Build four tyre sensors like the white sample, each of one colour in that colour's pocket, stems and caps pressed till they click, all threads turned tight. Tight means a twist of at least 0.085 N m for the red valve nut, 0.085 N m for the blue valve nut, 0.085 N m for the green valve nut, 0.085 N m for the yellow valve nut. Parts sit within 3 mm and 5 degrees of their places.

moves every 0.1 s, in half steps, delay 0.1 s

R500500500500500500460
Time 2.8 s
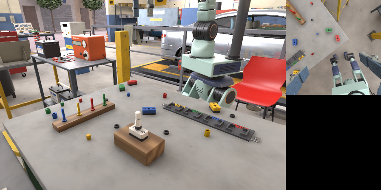C524 R497497468500600500459500591138e572427513

R498510501500500500460
R494528502500498500460
R488550504500498500460
R483568508500498500460
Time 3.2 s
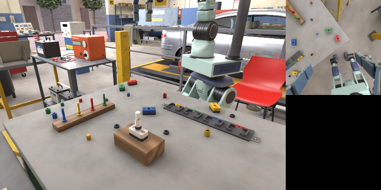C524 R496501468500600500458500591113e572427513

R480584510500498500460
R479594509500498500460
R479598509500496500469
R477600510
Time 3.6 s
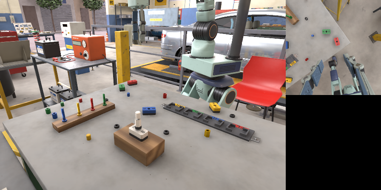C524 R492520470501600501457500590055e567428510

R477600510498498501500
R477600510
R479598509501496502500
R479598509
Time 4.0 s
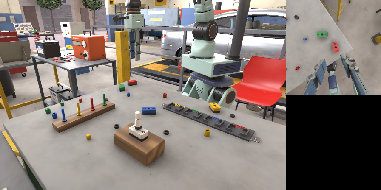C524 R487543472501600500455500589046e558432505

R483590508498498501500
R486580508498498501500
R491568504
R496556501498498501500
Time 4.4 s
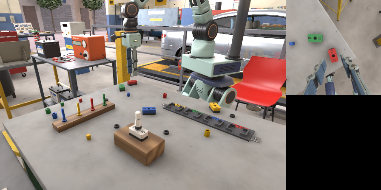C524 R483560473501600501453500588046e548437499

R499542498
R500530500
R500518500
hold
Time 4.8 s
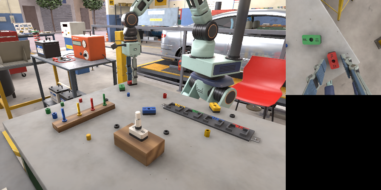C524 R483570473501600500452500588046e542441497

hold
R501500502500500500460
R501500502500500500460
R500500500500500500460
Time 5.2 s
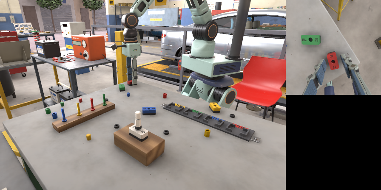C524 R483571473500600500452500588042e542441497

R499498498500500500462
R500500500
R500500500
hold
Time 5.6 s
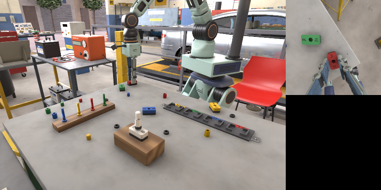C524 R483571473500600500452500588025e542441497

R500488500
R500472500
R509454488500492500500
R522444473500480500500
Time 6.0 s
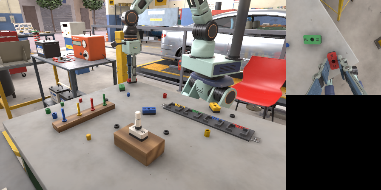C524 R483568473500600500452500588025e544440498

R536444452498470501500
R550456434497464500500
R560472424499462498500
R564482419499462498500
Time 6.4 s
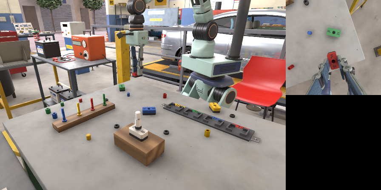C524 R492556462500600499433501574025e552435500

R564490419497462500500
R564494419496462498500
R564496419496464498500
R564496416496464498500
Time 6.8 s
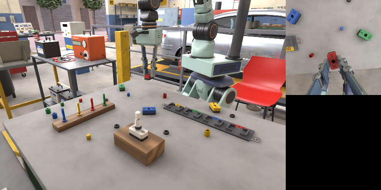C524 R504554446501600498416502554025e557434497

R565496417497462500500
R564496419497462500500
R565496417496462498500
R564496419496464498500
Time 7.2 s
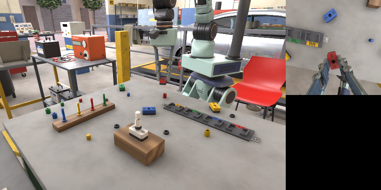C524 R520553426502600496403503525025e558436491

R564496419498464497500
R564496419498462497500
R565496417496462498500
R564496419496464498500e508522454
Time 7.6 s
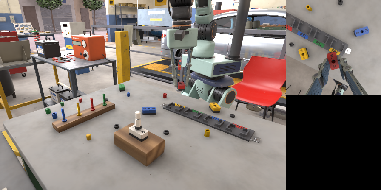C524 R534552408505600496400505497025e558439483

R562496420498464497500
R565496417498462497500
R564498419497464500500
R565500420497464500500
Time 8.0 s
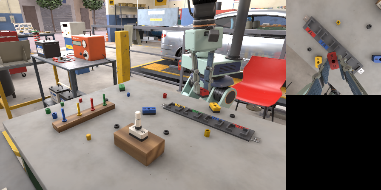C524 R547551392508600497404507472025e559446472

R563506421498462497500
R559512422498462497500
R555524430498464497500
R546534442498464497500
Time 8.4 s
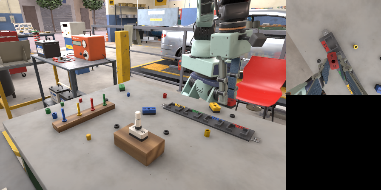C524 R560552374510599499416508446025e561457459

R532542460498468497500
R516546478499476498500
R508540491499486498500
R502530496
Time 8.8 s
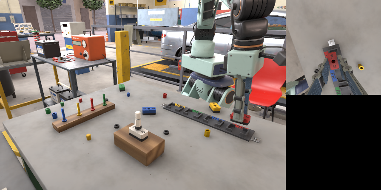C524 R568563365512599502432509427025e562469449

R500518500
R498508501
hold
hold
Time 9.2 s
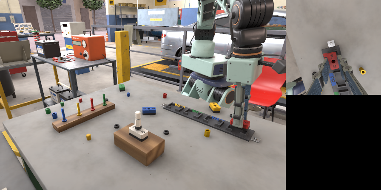C524 R568566365512599501433509426025e562471448

hold
R498502501
R497504500497500500500
R497506500
R498506501
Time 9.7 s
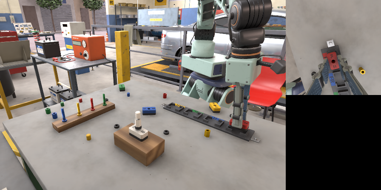C524 R568566365512599500433509426025e561470448

R497504500
R494502499
R497502500500500507500
R502504499500500513500
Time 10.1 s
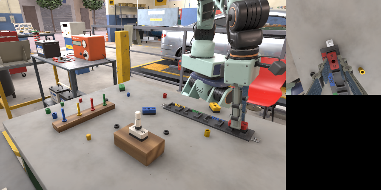C524 R567567365512599500433508426025e561471448

R503508500501500517500
R503508500499500516500
R503508500
R503508500500500503500
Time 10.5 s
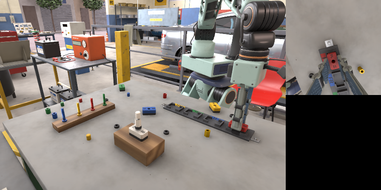C524 R568568365501600500433501426025e566469448

hold
hold
hold
R500500500500500500521
hold
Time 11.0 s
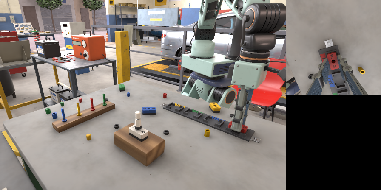C524 R568570365500600500432500426025e567469447

hold
hold
hold
hold
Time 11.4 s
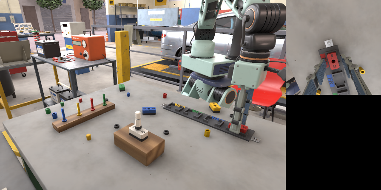C524 R568570365500600500432500426046e567469447

R500490500
R500472500
R490452510500502500500
R474440525500508500500
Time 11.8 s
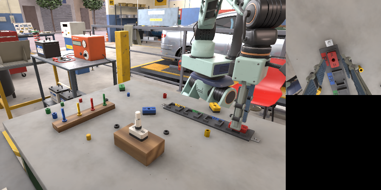C524 R568565365500600500432500426046e567468448

R451444545500512500500
R433458561500512500500
R423474571502512499500
R420486573502512499500
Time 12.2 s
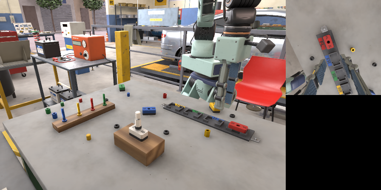C524 R559556374500600499427499431046e563457457

R420494573503512500500
R421496575501514502500
R421498575501514502500
R419498575503512500500
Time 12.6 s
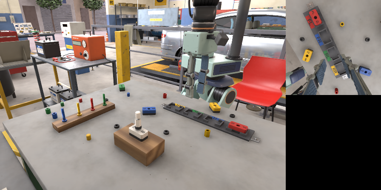C524 R541553390500600499421499439046e557448470

R417498573502512499500
R420498573502514499500
R421498575501514502500
R420498573501512502500
